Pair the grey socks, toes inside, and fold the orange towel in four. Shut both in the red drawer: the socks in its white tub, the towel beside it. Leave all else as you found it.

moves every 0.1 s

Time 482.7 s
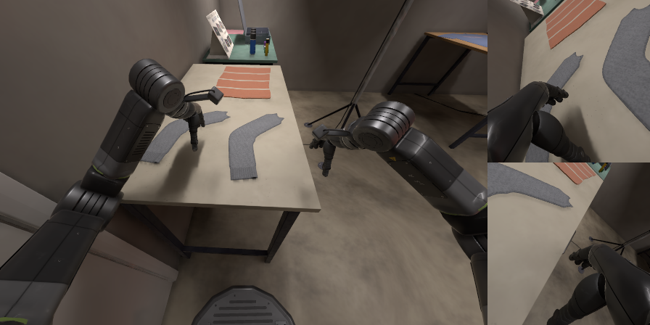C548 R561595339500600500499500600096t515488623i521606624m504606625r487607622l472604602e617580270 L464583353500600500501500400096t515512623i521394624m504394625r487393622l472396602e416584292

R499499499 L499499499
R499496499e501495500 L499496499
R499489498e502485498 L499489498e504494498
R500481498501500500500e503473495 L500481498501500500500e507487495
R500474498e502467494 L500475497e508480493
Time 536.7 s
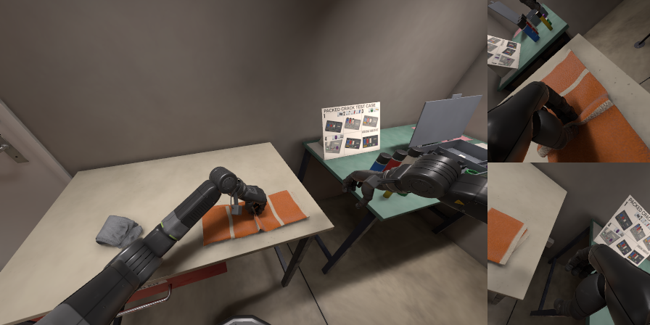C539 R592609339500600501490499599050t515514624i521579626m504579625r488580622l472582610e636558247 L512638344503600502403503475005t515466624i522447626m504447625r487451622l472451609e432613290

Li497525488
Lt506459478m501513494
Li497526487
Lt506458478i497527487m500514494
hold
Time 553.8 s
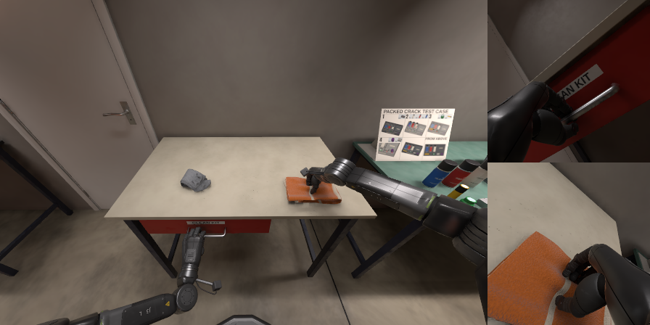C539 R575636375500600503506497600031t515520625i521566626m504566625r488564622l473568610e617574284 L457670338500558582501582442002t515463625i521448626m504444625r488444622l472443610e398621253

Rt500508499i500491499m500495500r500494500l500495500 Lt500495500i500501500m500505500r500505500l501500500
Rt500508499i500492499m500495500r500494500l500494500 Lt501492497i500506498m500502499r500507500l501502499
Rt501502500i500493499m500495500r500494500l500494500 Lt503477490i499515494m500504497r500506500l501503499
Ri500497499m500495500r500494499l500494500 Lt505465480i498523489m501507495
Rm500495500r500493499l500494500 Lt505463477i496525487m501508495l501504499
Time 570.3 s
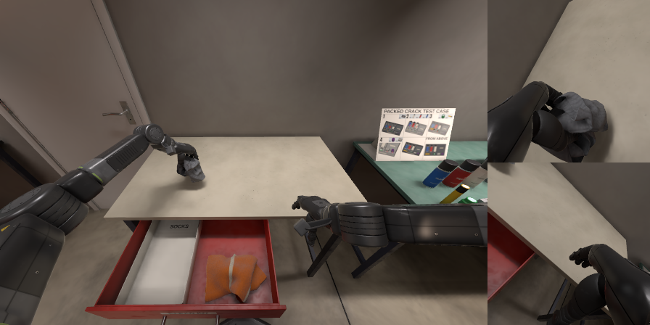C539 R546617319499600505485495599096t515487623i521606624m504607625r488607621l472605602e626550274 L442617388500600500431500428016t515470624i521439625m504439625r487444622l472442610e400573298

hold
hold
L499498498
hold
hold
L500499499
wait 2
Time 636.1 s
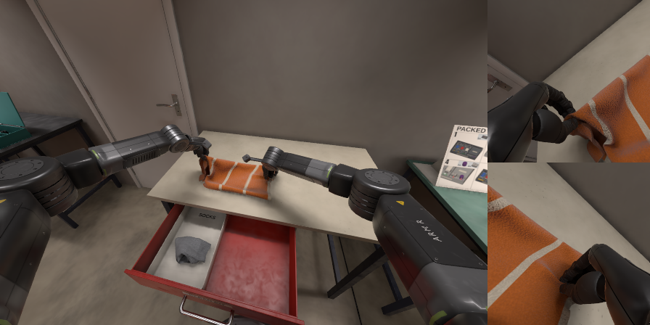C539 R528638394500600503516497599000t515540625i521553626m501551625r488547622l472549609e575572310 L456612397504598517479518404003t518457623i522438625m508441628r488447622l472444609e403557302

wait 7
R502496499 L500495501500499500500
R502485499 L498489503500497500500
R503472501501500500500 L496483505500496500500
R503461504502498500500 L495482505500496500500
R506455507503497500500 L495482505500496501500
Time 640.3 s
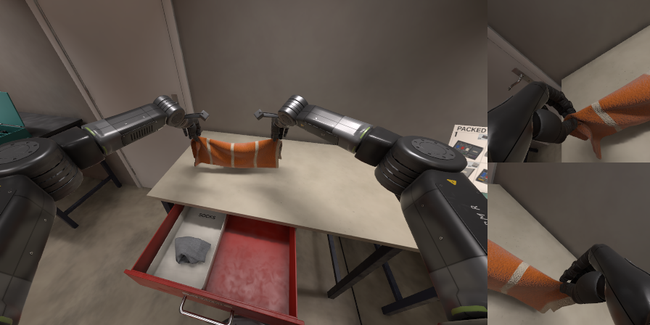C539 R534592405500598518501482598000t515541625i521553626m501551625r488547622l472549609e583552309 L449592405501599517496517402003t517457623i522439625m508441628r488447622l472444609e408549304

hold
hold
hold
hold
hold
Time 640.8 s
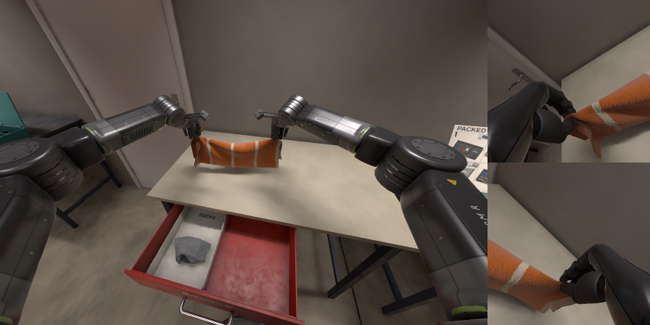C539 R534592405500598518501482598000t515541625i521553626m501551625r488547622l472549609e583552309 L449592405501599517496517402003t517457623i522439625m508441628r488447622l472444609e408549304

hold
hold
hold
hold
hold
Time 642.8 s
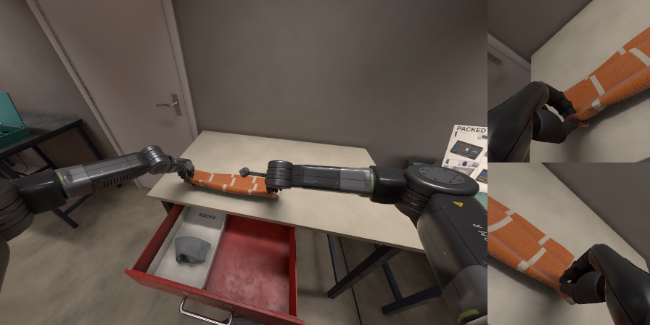C539 R526626358501600504519496598000t515540625i521553626m501551625r488547622l472549609e595565304 L440628376501600503481503402003t518457623i522439624m508441628r488447622l472444609e388562290

R495526475497502501500 L496521479497502501500
R496524478497502501500 L497519481
R497519483 L498515485498501500500
R499511490499501500500 L499510490
hold
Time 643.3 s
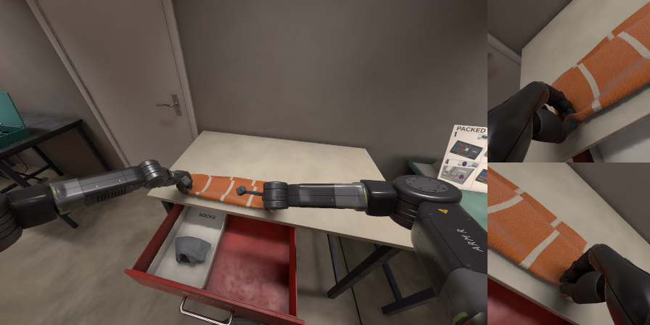C539 R524637349500600500522500598000t515541625i521553626m501551625r488547622l472549609e594572304 L438636369501600501478501402003t518457623i522439624m508441628r488447622l472444609e384565286

hold
hold
hold
R501500500t506543475i497473487
R501500502t504527486i498486494m503497497r499508501l498507502
R501500503t501497498i500509500m502513500r499519501l498518502
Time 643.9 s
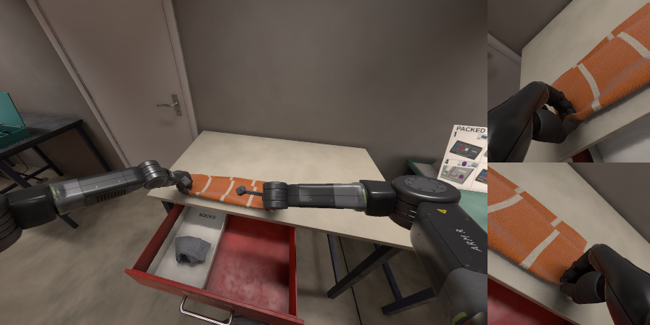C539 R524637350500600500522500598000t515541625i521554627m502553625r487552622l471553610e593572304 L438636369501600501478501402003t518457623i522439624m508441628r488447622l472444609e384565286

R502499504t500477500i500521499m500523500r499527500l500525500
R502499503t501474500i500522499m502519499r501518499l501518499
R502499503t500478500i500521498m502520500r501509499
R501500503t500492500i500514498m503514500r501505499l502507499
R501499504t500499500i500509498
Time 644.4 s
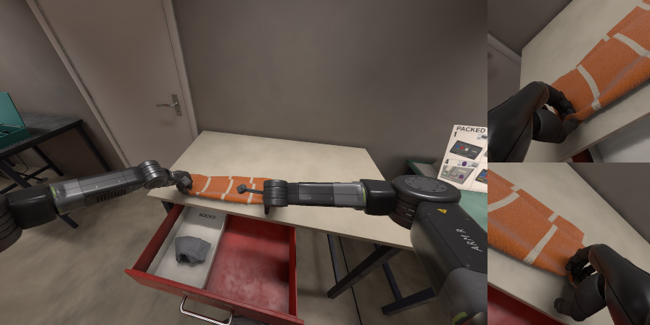C539 R524637351500600500522500598052t515515624i521582624m505581625r488576622l472578609e593571304 L438636369501600501478501402003t518457623i522439624m508441628r488447622l472444609e384565286

R501499503
R501499503i500501500m500501500l500501500
R501499503t500501500i500495501m499500500
R501499503i500493502m499498500
R501499503m499497501
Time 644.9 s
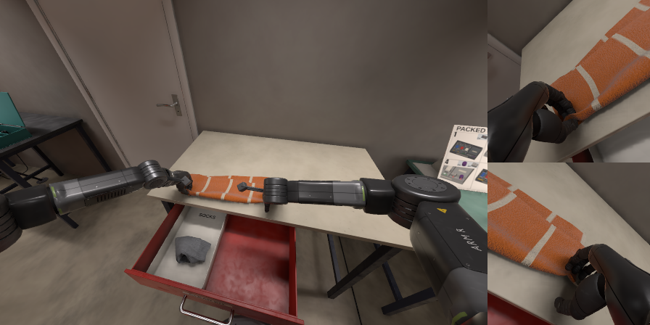C539 R525637353500600500522500598049t515517624i521579625m505581624r488577621l472580609e593571304 L438636369501600501478501402003t518457623i522439624m508441628r488447622l472444609e384565286

R501500502i500496501m499497501
R501500501m499498501
Rm499498500
Ri500499500
Rm500499500
hold
R501493499m500499501
R501481500
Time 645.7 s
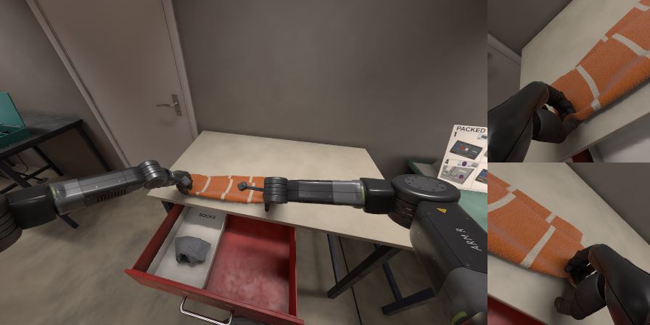C539 R525637354500600500522500598045t515517624i521576625m504577625r488577621l472580609e593571304 L438636369501600501478501402003t518457623i522439624m508441627r488447622l472444609e384565286

R508474505
R519475514i500501500
R529483522m500500499
R535491527
R535497526
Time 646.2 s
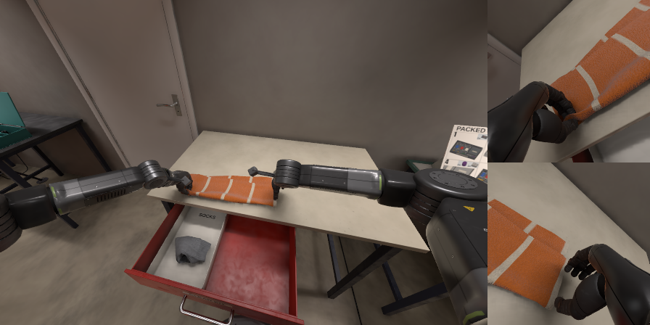C539 R535628362500600500522500598045t515517624i521577625m504576625r488577621l472580609e599565301 L438636369501600501478501402003t518457623i522439624m508441627r488447622l472444609e384565286

R531499522
R521499515
R510499507
hold
hold
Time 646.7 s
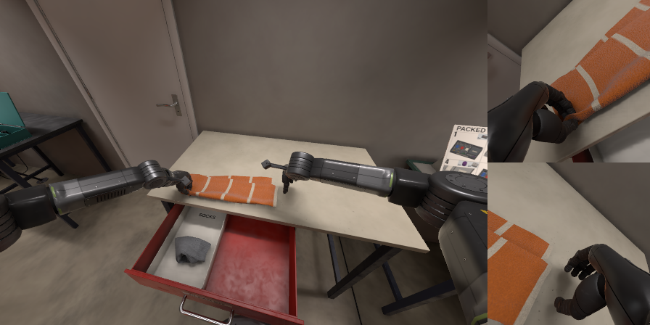C539 R544628369500600500522500598045t515517624i521577625m504577625r488577621l472580609e603564299 L438636369500600501478501402003t518457623i522439624m508441627r488447622l472444609e384565286

R492507502501504500500t500502500i500497500m500498500r500498500l500498500
R486514505502507500500t500506500m500499500l500497500
R483520506502507499500t500502500i500498500m500498500l500498500
R488520505502506499500t500507499i500496499m500498500l500499500
R493519502t500499500i500501500m500499500
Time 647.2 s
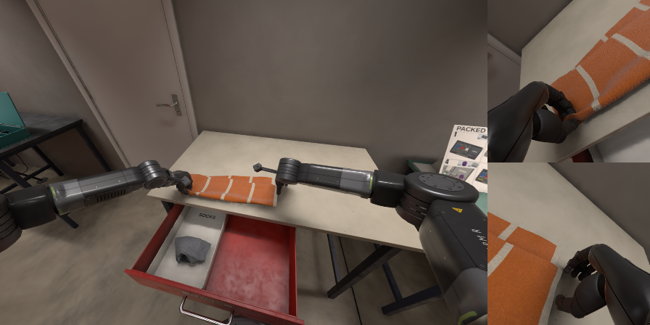C539 R539635371501600502530498595038t515521624i521573625m504574625r488575621l472577609e596569303 L438636369501600501478501402003t518457623i522439624m508441627r488447622l472444609e384565286

R498515500501502500500i500501500
R500508499
hold
Rt500498500
Rt500497500
hold
R500502498t500503500i500496500m500496500r500495500l500495500
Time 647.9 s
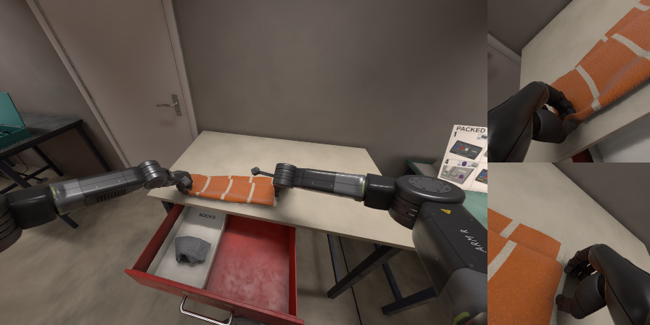C539 R538638372501600503532497595038t515521624i521574625m504574625r488575621l472577609e594571304 L438636369501600501478501402003t518457623i522439624m508441627r488447622l472444609e384565286

R500502497
R499501496t500503501i500496500m500496500r500495500l500495500
R500501496t500502501i500496500m500496500r500496500l500495500
R500502496t500503500i500496500m500496500r500496500l500495500
R500502495t500503500i500495500m500496500r500496500l500495500
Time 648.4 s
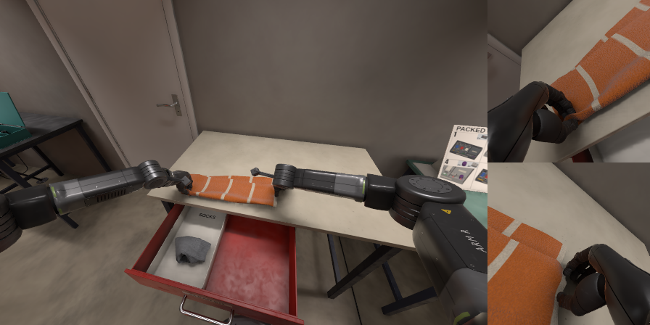C539 R538638371501600503532497595027t515526624i521568625m504568625r488568621l472569609e594571303 L438636369501600501478501402003t518457623i522439624m508441627r488447622l472444609e384565286

R499502495t500503500i500495500m500496500r500496500l500495500
R500502496t500502500i500495500m500496500r500496500l500494500
R500501496t500502500i500495500m500496500r500496500l500494500
R500501495t500502501i500495500m500495500r500496500l500494500
R499501495t500502501i500495500m500495500r500496500l501494500
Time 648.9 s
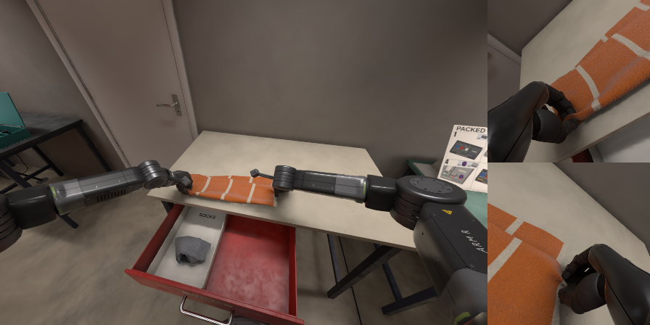C539 R537638369501600503532497595014t515532624i521560625m504561625r488561621l472560609e595571303 L438636369501600501478501402003t518457623i522439624m508441627r488447622l472444609e384565286

R499501495t500502501i500495500m500495500r500496500l501494500
R499502495t500503500i500494500m500495500r500495500l500494500
R500502495t500503500i500494499m500495500r500495500l500494500
R500501496t500503500i500493499m500495500r500495500l500495500
Ri500493499m500495500r500495500
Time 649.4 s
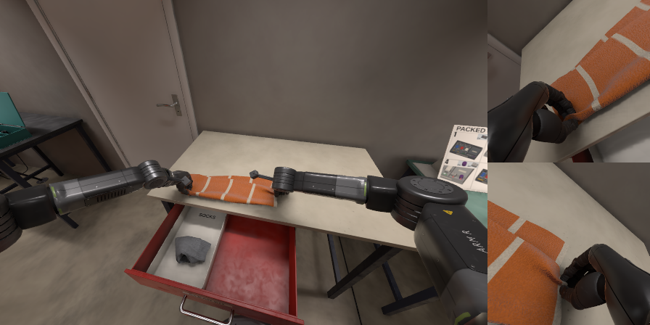C539 R537638368501600503532497595002t515537624i521555626m504553625r488554622l472550610e595571303 L438636369501600501478501402003t518457623i522439624m508441627r488447622l472444609e384565286

R500499499t500503500i500496499m500495500r500495500
R500495500t501505500i499498499m500495500r500495500
R499492504r500496500
R498491508t501506500
R498493508t501507500i500498499
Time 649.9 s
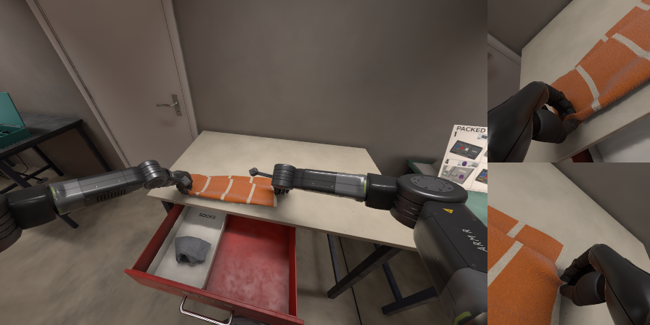C539 R536636369501600503532497595000t514539625i521555626m504547626r488547622l472549609e594570304 L438636369501600501478501402003t518457623i522439624m508441627r488447622l472444609e384565286

Rt501508500
Ri500495499
Rt502520492i499485495m501494497
Rt504536482i498476490m501490494
Rt506547472i497471486m502487492
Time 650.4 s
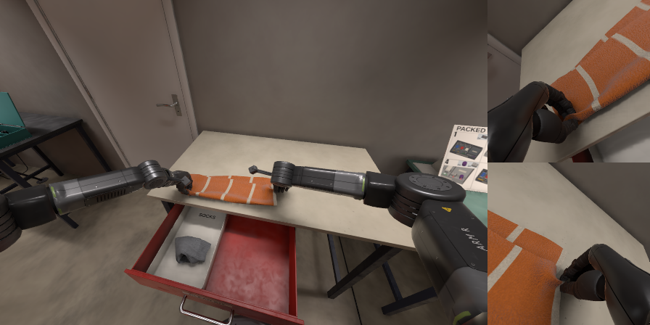C539 R536635370501600503532497595000t515542625i521555627m504546625r488547622l472549609e594570304 L438636369501600501478501402003t518457623i522439624m508441627r488447622l472444609e384565286

Rt506545473
Rm502491494
Rm501493495
R500498501
R501495507500499500500
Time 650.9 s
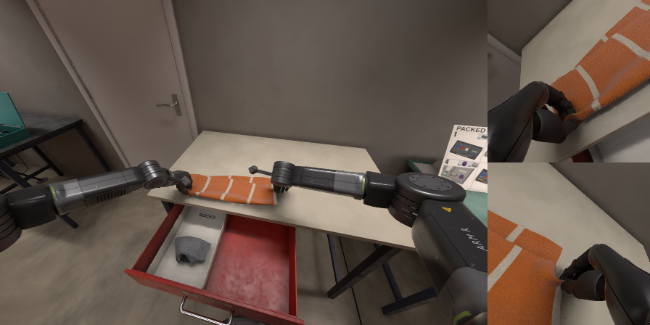C539 R536635370501600503532497595000t515545625i522556627m505542623r488547622l472549609e594570304 L438636369501600501478501402003t518457623i522439624m508441627r488447622l472444609e384565286

R501492514
R502493518500499500500
R502496518500499500500
R502500518500498500500
R502502517
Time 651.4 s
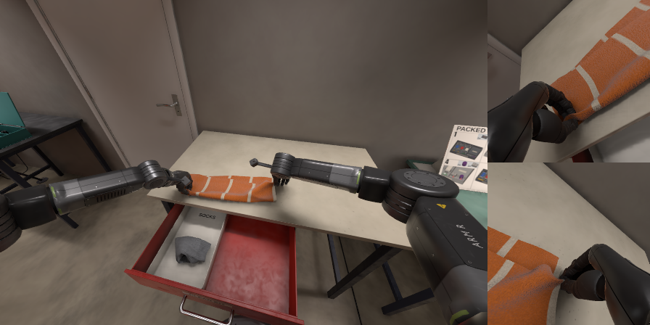C539 R537633379501600502530498595000t515545625i522556627m505542623r488547622l472549609e591569306 L438636369501600501478501402003t518457623i522439624m508441627r488447622l472444609e384565286

R502504516
R501505513
R501503508
R500500502501499500500
hold
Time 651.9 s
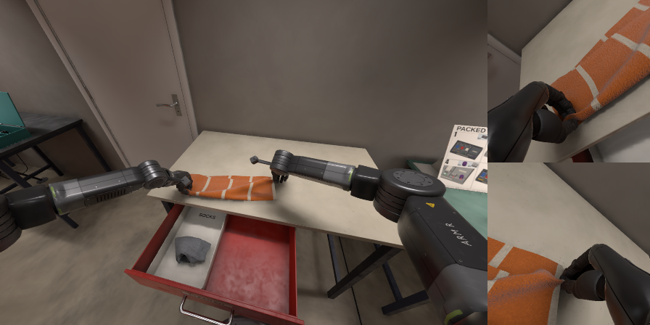C539 R537635384501600502529497596000t515545625i522556627m505542623r488547622l472549609e587570307 L438636368501600501478501402003t518457623i522439624m508441627r488447622l472444609e384565286

hold
hold
R500498500
R500491500503500499500
R499483501508499498500
R498476503512498497500
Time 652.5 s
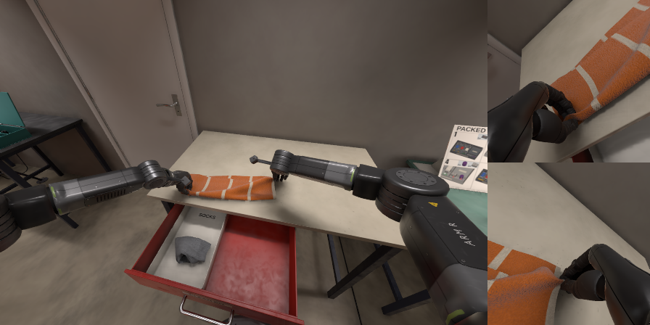C539 R537632385502600508528492596000t515545625i522556627m505542623r488547622l472549609e588568307 L438636368501600501478501402003t518457623i522439624m508441627r488447622l472444609e384565286

R497473505514498496500
R497475506513498497500
R497480506511499497500
R498490504
hold
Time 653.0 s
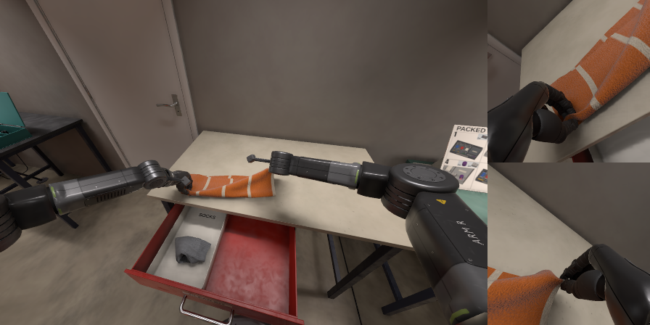C539 R536622388507596526525473593000t515545625i522556627m505542623r488547622l472549609e589566307 L438636369501600501478501402003t518457623i522439624m508441627r488447622l472444609e384565286

hold
hold
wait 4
R499499506501497500500
R497499514501495500500
R495499519500494500500
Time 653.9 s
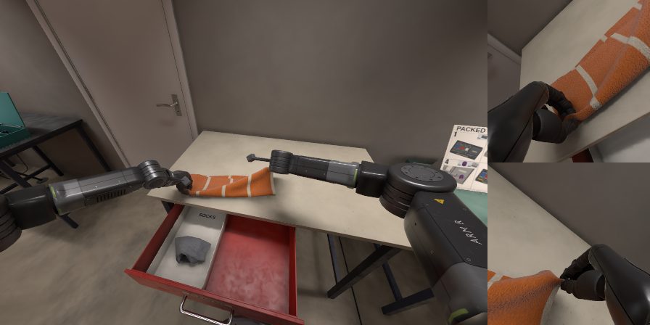C539 R535622391506596527521472594000t515545625i522556627m505542623r488547622l472549609e588566307 L438636369501600501478501402003t518457623i522439624m508441627r488447622l472444609e384565286

R494499521500494500500
R494499521501493500500
R495500521501493500500
R495500519500493500500
R496499517500494500500
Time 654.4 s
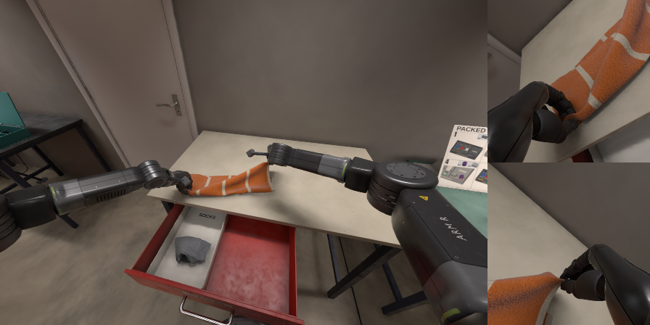C539 R532623402503596527511473596000t515545625i522556627m505542623r488547622l472549609e582566309 L438636368501600501478501402003t518457623i522439624m508441627r488447622l472444609e384565286

R497498511
hold
hold
hold
hold
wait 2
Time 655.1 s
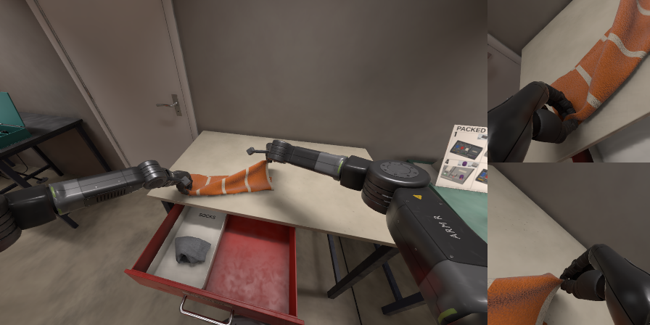C539 R531622405502596527508473596000t515545625i522556627m505542623r488547622l472549609e580566310 L438636368501600501478501402003t518457623i522439624m508441627r488447622l472444609e384565286

R503507492500501500500
R505514486500503500500
R507518481500504501500
R508517480500505501500
R507515480499504500500
